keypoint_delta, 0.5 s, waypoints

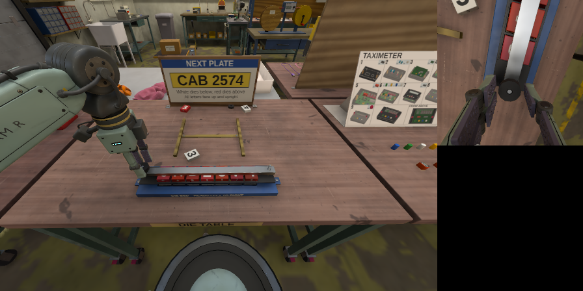R -212 328 254, 0 100 0, 23 0 -97, 40. Base. Head 0 45. Camera 420, 0 71 71, 100 0 0

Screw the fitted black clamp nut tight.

R501500500456500450546500551 B500500500
